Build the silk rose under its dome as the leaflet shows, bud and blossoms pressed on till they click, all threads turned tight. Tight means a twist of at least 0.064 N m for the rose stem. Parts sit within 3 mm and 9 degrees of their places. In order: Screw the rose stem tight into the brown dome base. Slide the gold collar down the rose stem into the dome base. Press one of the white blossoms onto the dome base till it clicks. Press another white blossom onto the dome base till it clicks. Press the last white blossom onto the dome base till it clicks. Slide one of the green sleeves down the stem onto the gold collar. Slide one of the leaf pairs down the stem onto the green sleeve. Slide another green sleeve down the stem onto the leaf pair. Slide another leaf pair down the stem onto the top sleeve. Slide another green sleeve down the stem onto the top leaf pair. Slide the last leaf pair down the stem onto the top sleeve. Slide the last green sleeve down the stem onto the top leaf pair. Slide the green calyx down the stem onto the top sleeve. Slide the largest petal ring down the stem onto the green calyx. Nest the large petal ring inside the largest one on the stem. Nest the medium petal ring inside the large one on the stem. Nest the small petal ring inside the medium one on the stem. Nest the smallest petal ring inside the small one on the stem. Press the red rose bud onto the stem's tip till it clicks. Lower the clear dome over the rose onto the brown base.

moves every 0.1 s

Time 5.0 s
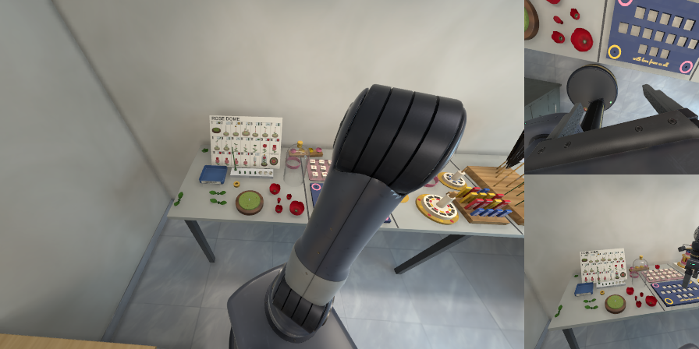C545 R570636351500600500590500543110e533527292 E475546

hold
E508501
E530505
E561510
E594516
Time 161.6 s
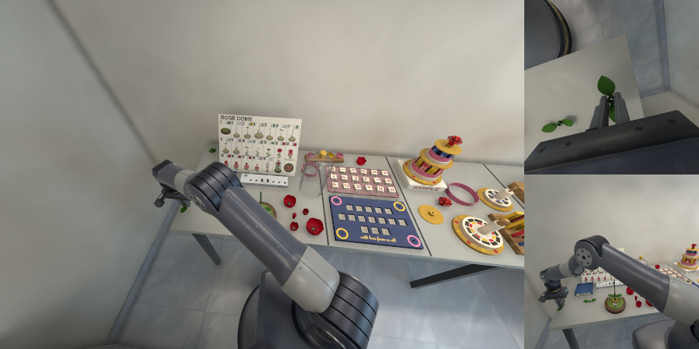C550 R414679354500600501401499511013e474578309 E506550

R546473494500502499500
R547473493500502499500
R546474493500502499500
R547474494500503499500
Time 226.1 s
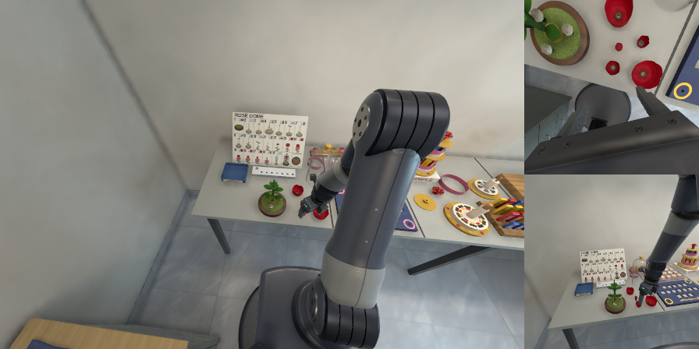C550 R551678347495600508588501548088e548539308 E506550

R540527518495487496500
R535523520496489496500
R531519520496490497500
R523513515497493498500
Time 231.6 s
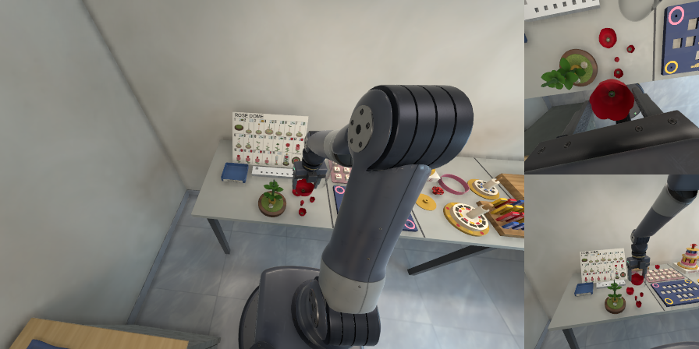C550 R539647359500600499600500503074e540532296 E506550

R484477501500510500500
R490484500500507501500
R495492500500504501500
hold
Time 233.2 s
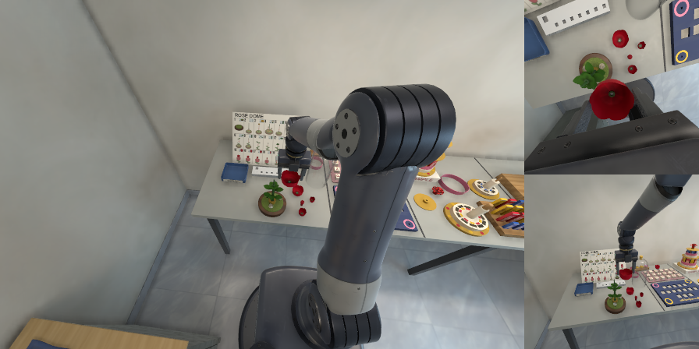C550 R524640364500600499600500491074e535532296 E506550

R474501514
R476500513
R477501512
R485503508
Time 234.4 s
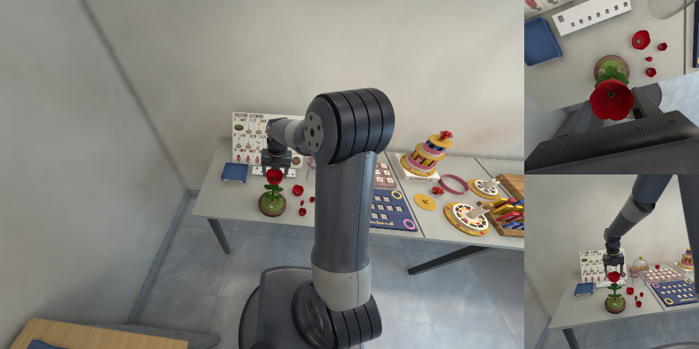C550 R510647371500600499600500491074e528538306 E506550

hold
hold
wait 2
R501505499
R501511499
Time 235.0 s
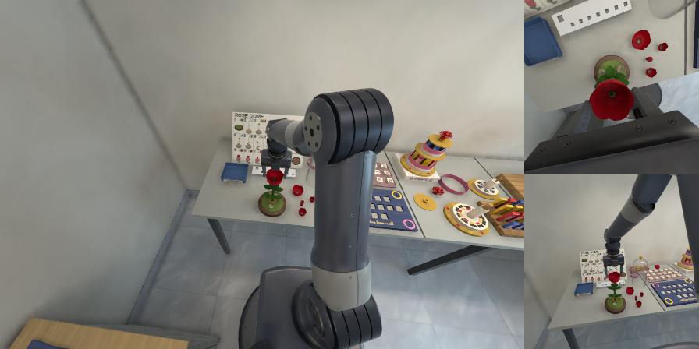C550 R511649371500600499600500491074e528538306 E506550

R501513500
R501512499
R501510499
R501507499
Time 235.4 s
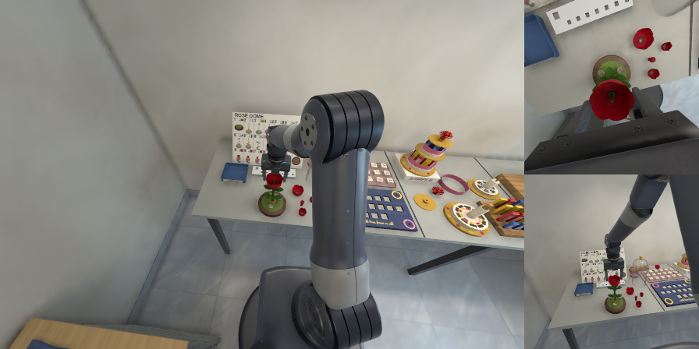C550 R511654371500600499600500491074e528540309 E506550

R501504499
hold
hold
hold
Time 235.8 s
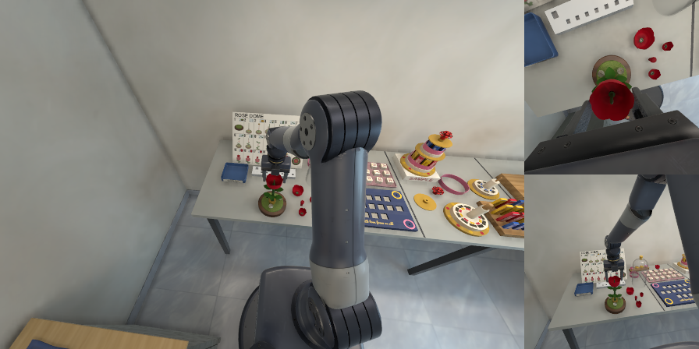C550 R511655371500600499600500491074e527541310 E506550

R501499499500500500512
hold
hold
hold
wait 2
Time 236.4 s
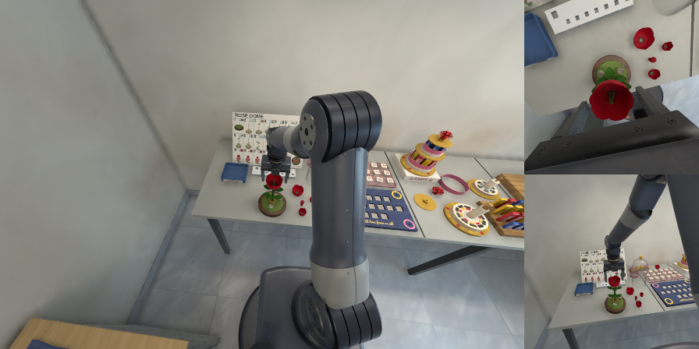C550 R511655371500600499600500491086e527541309 E506550

R501487500
R502477504500498500488
R510480519500493500500
R519489536500488500500
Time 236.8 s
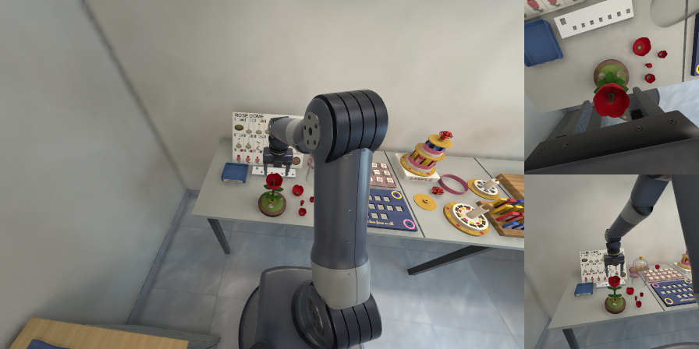C550 R513648378500600499600500499074e529540309 E506550

R530497541500485500500
R538502534501483500500
R539514522501482500500
R536529511501482500500
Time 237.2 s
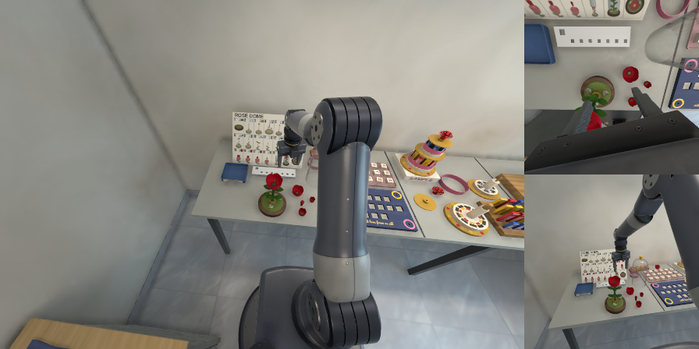C550 R529653391500600499597500525074e535547319 E506550

R529541503501482500500
R524546498500483499500
R521548496500484499500
R518548495501484500500
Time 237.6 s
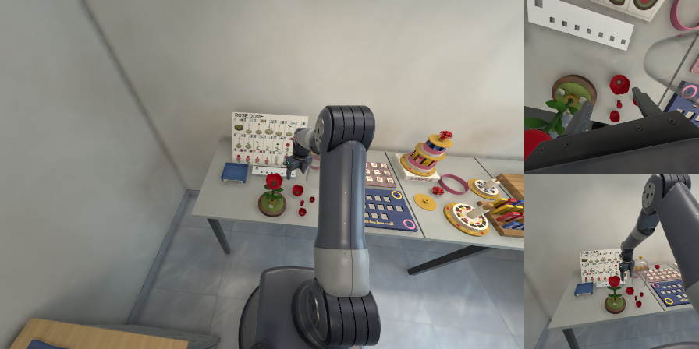C550 R538670391500600499589500546074e539555327 E506550

R517545495501485500500
R514537496500488500500
R510528496500491500500
R507518497501494500500
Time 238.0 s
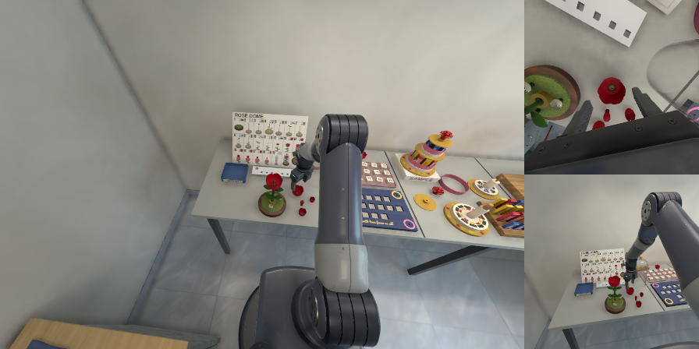C550 R544689389500600500578500563074e543564334 E506550

R504508498501497500500
hold
hold
R500499499
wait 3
R499509499
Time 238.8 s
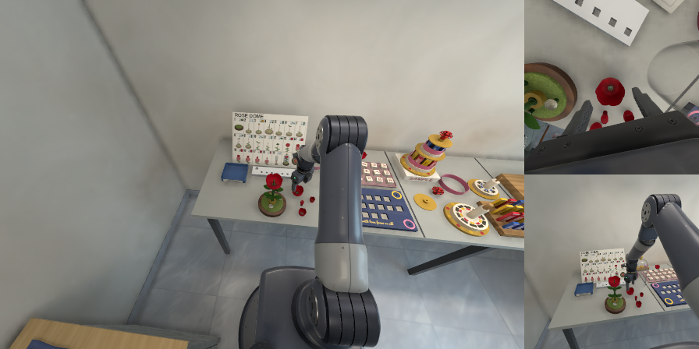C550 R545690389500600500577500564074e543566335 E506550

R498519498
R498520498
R499514499500500500500
R500507499
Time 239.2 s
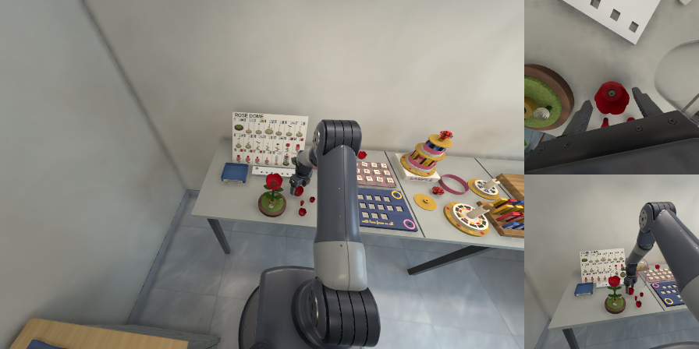C550 R544698389500600500577500564074e543571338 E506550

hold
hold
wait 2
R500499500500500500497
R500499499500500500496
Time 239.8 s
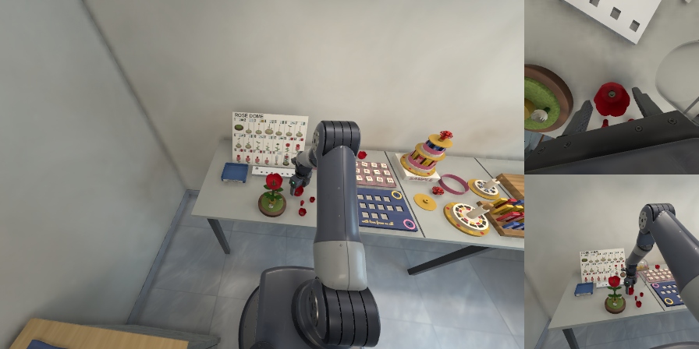C550 R544698389500600500577500564074e543571338 E506550

hold
R501499499500500500497
hold
R500499499500500500497
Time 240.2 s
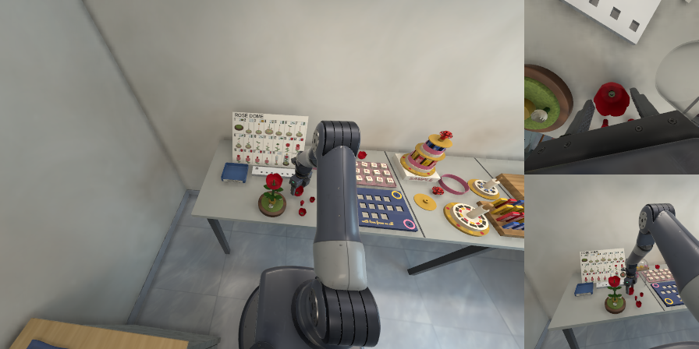C550 R544698389500600500577500564067e543571338 E506550

R500499499
R500499499500500500497
hold
R500499499500500500497
hold
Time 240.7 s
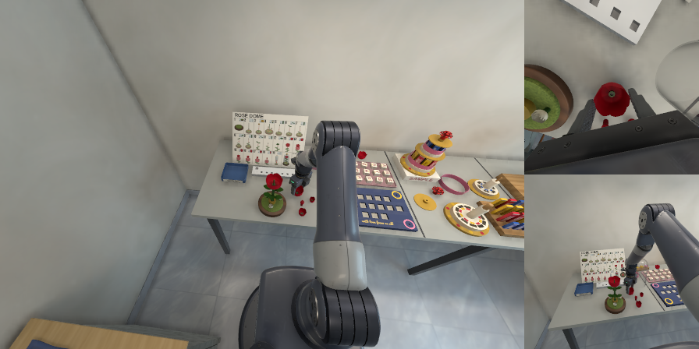C550 R544698389500600499577500564061e543571338 E506550

hold
R501499499501500500496
R501499499501500500509
hold
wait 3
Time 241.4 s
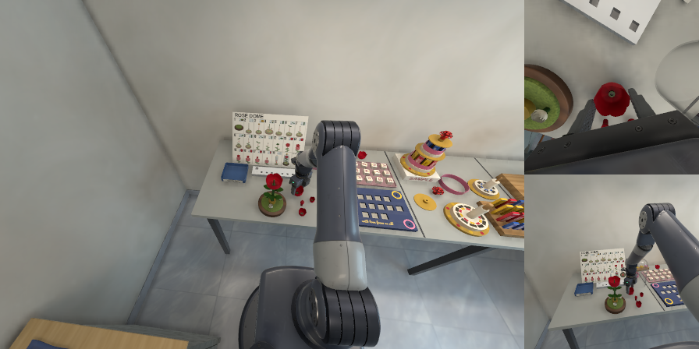C550 R544698389500600500577500564061e543571338 E506550

R500490499
R500479499
R498469498
R497463497499501500500
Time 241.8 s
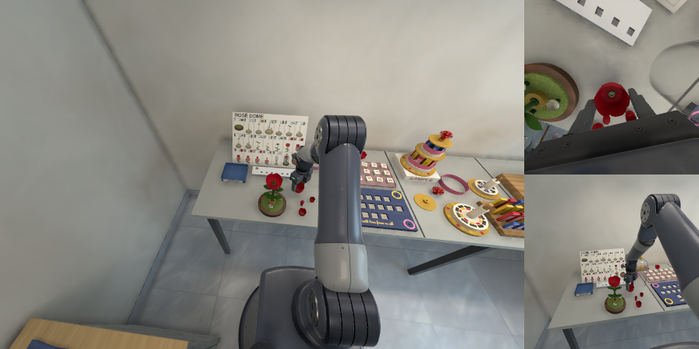C550 R543688389500600500577500564061e543565334 E506550

R495457497499503500500
R493452496500504500500
R491451495500503500500
R492451495500503500500
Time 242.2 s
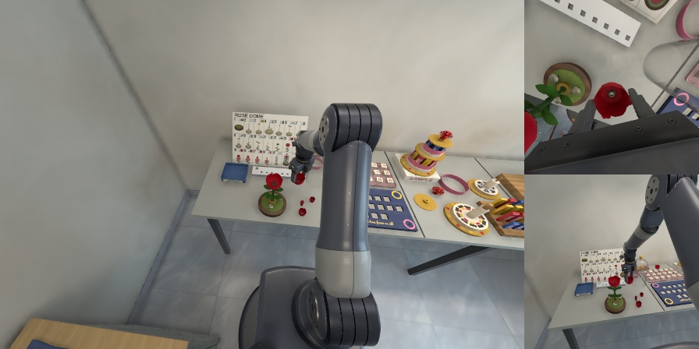C550 R540668387501600500580500560061e541553325 E506550

R492452496500504500500
R490453495499504501500
R487454494499504501500
R484457492500504500500
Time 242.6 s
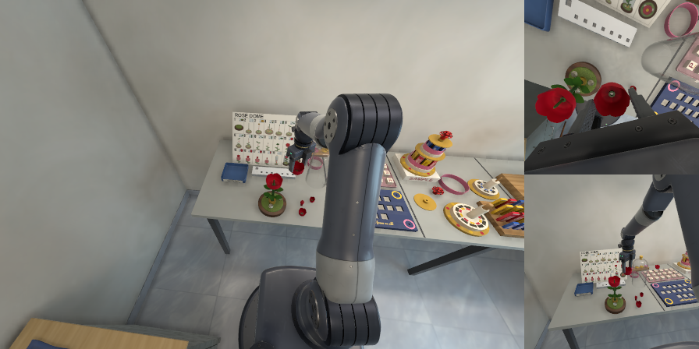C550 R535647385500600500584500555061e539544315 E506550

R474468488500503500500
R466481485500503500500
R465492485500503500500
R469498487500503500500
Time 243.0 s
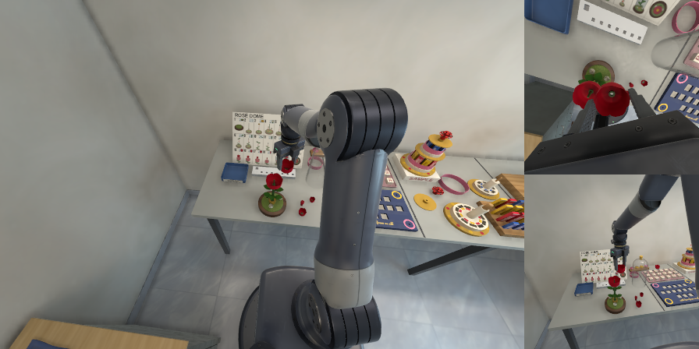C550 R521640379501600500586500551061e534538307 E506550

R478500491
R486500493500501500500
R493500496
R498499498
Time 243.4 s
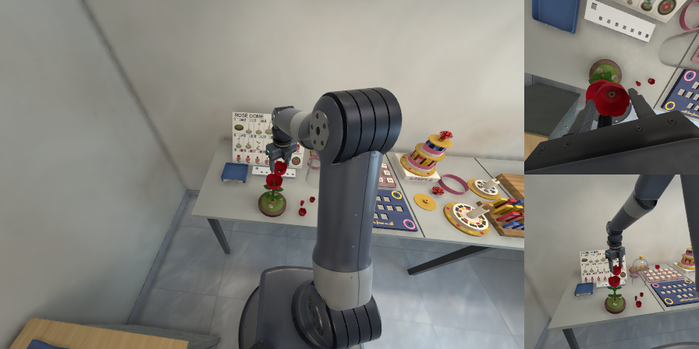C550 R515640377501600500587499550061e531538306 E506550

hold
hold
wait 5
R493501491
R487502484500500501500
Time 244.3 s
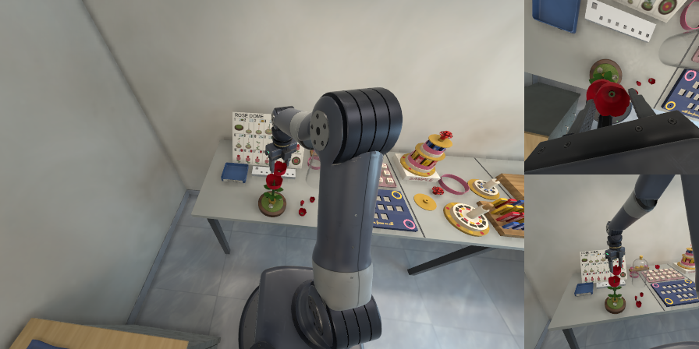C550 R514640376501600500587500550061e530537305 E506550

R488504485
R493506490
R497508495
R499507498
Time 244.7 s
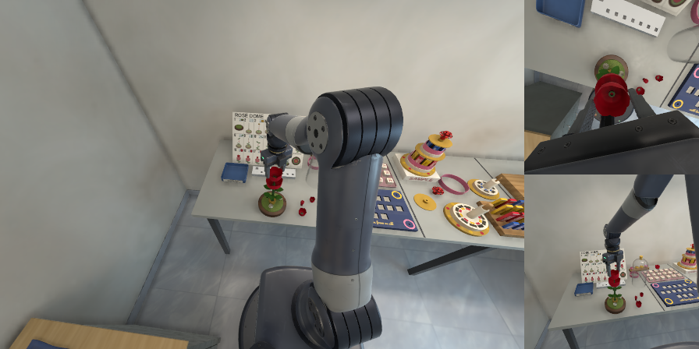C550 R510643371500600500587500550061e529536303 E506550

R500507499
R501507499
R501507499
R501507499
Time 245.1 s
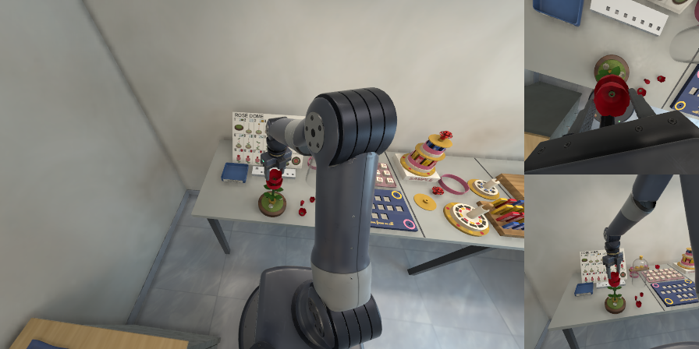C550 R510647371500600500587500550061e528537305 E506550

hold
hold
hold
hold
hold
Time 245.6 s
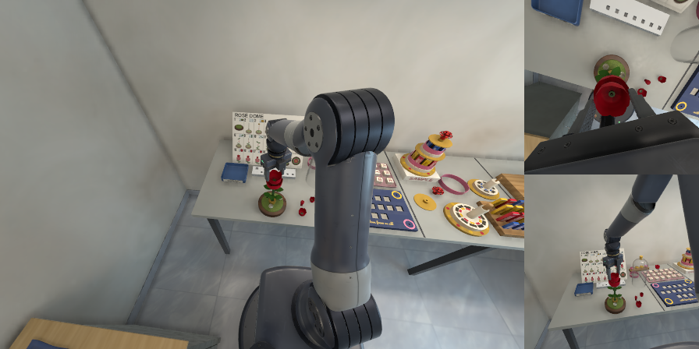C550 R510648371500600500587500550061e528538305 E506550

R500505500
R500511500
R501511499
R501508499
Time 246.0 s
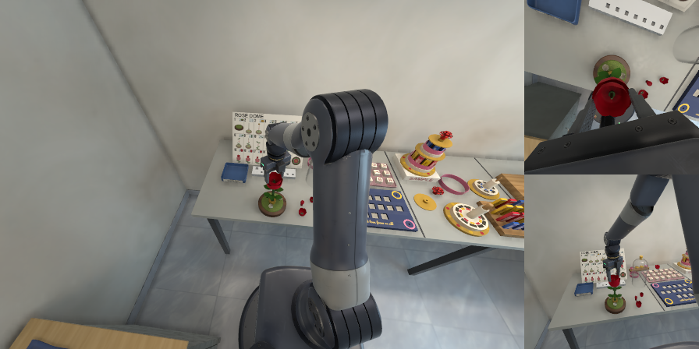C550 R510652371500600500587500550061e528539307 E506550

R501504499
hold
hold
R501499499500500500512
hold
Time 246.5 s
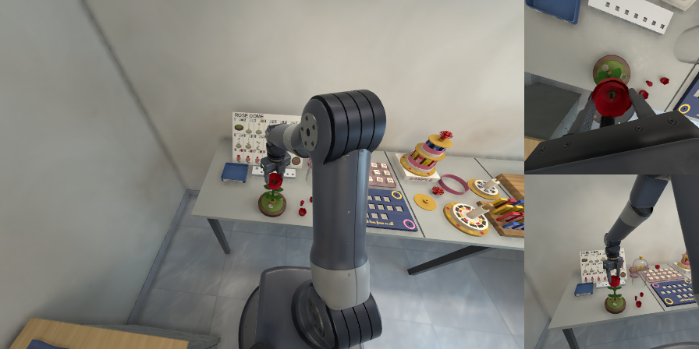C550 R510652371500600499587500550066e528539308 E506550

hold
hold
hold
hold
R500498499
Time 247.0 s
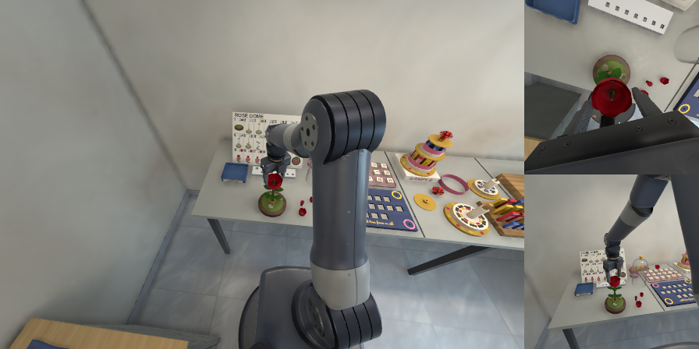C550 R510652371500600499587500550073e528539308 E506550

R501489499
R503479501501500500488
R512473509
R522471517501500501500
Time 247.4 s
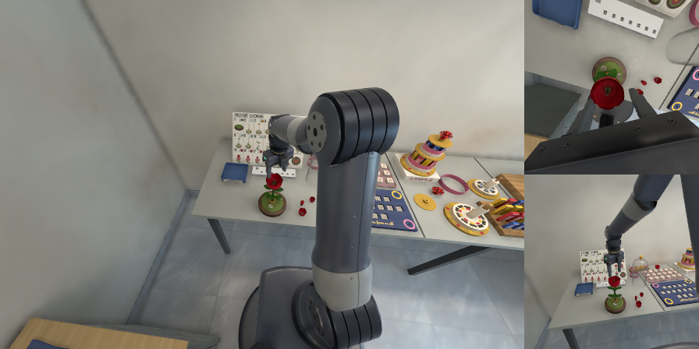C550 R513643374500600501587500550061e529537305 E506550

R530473523502500502500
R532475525
R529479523502500501500
R524482519
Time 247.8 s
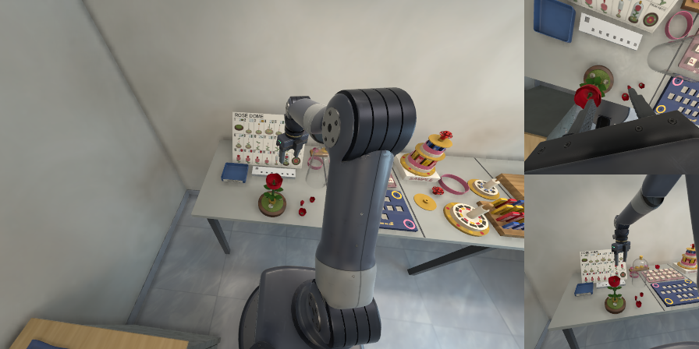C550 R526633385497600503587501550061e535537306 E506550

R519486514
R512491509501500500500
R506495504
hold
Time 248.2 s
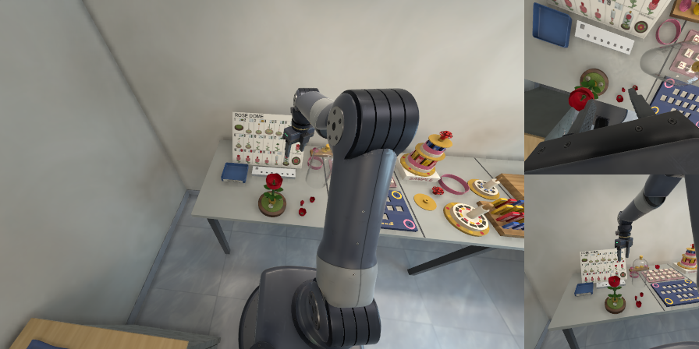C550 R530630389497600504587500550061e537538308 E506550

hold
hold
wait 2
B503496500
B508488500
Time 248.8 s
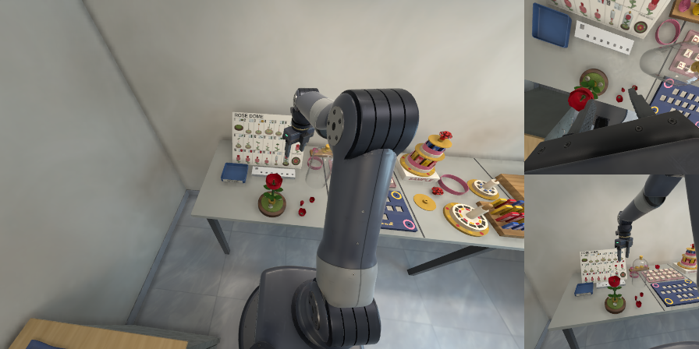C550 R530630389498600504587500550061e537538308 E506550

B514479500
B518471500
R502500500 B523463500
B527457500
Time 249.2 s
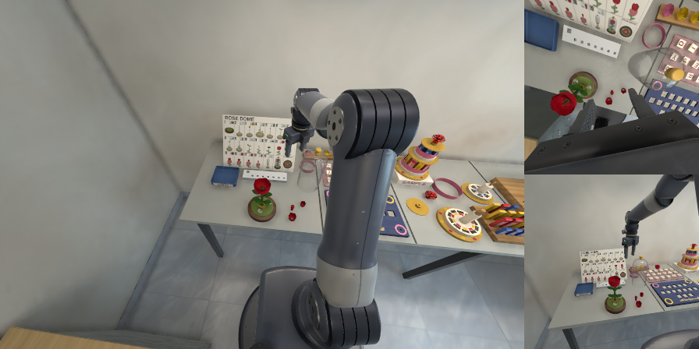C550 R530630389498600504587500550061e535538307 E506550

B531451500
B533447500
B534446500
B535444500
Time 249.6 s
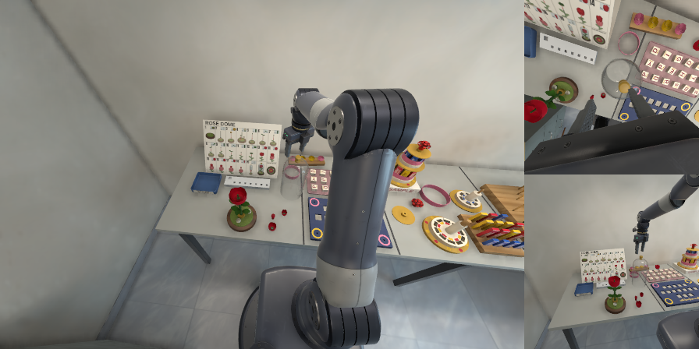C550 R530630389497600504587500550061e534538306 E506550

B535444500
B535445500
B533448500
B530452500
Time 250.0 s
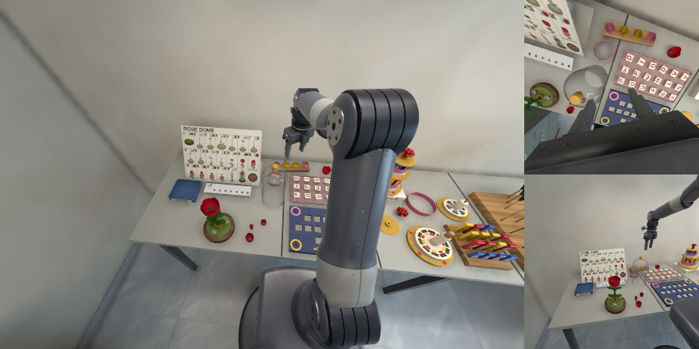C550 R530630389497600504587500550061e534538306 E506550

B527457500
B524463500
B519471500
B514478500
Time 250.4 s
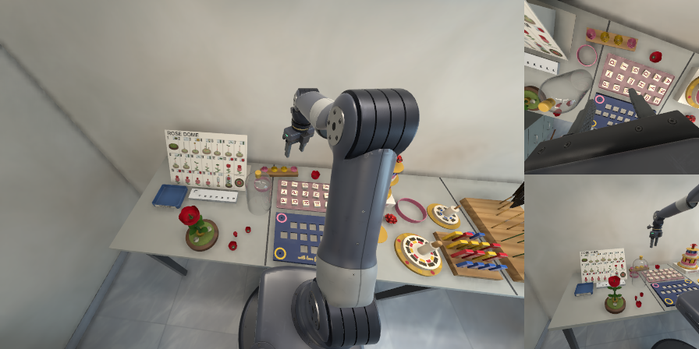C550 R530630388497600504587500550061e536538307 E506550

B508487500
hold
hold
hold
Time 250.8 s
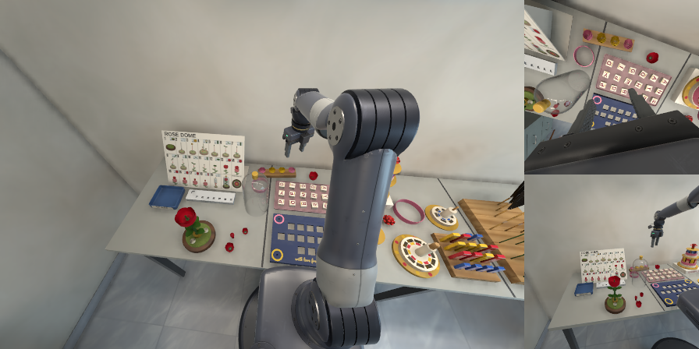C550 R530630389497600504587500550061e538538308 E506550

hold
hold
hold
R502501500
R507509504500503500500
